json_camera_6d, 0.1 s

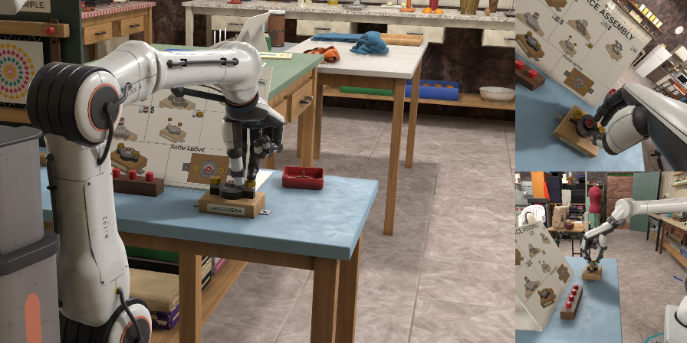R -30 8 1569, 0 94 34, 26 -32 91, 22, tips 22 45 177, 33 88 178, 9 88 178, -14 57 94, -30 56 84. Base. Camera 1334, 3 -96 -29
{"arm": {"position": [-0.030, 0.008, 1.569], "rotation": [-0.966, -0.090, 0.244, 0.260, -0.323, 0.910], "gripper": 0.022, "thumb": [0.022, 0.045, 0.177], "index": [0.033, 0.088, 0.178], "middle": [0.009, 0.088, 0.178], "ring": [-0.014, 0.057, 0.094], "little": [-0.030, 0.056, 0.084]}, "base": [0.000, 0.000, 0.000]}

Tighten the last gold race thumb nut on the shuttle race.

{"arm": {"position": [-0.020, 0.013, 1.557], "rotation": [-0.966, -0.094, 0.242, 0.260, -0.323, 0.910], "gripper": 0.021, "thumb": [0.022, 0.045, 0.177], "index": [0.033, 0.088, 0.178], "middle": [0.009, 0.087, 0.178], "ring": [-0.014, 0.057, 0.094], "little": [-0.030, 0.056, 0.084]}, "base": [0.000, 0.000, 0.000]}
